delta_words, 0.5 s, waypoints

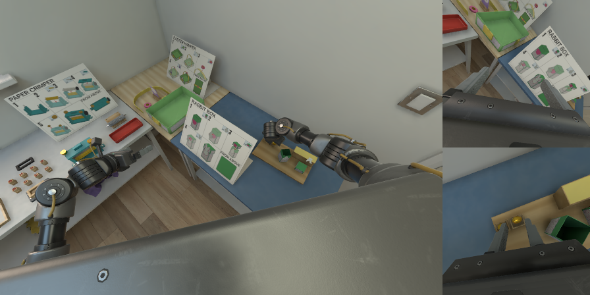R 306 792 533, 36 86 36, 70 0 -71, 37. L -347 602 356, 31 56 77, 93 -35 -12, 110. Camera 1625, 0 86 52, 100 0 0

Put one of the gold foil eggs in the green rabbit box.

R right 11 down 47 away 14 ccw 7 L right 0
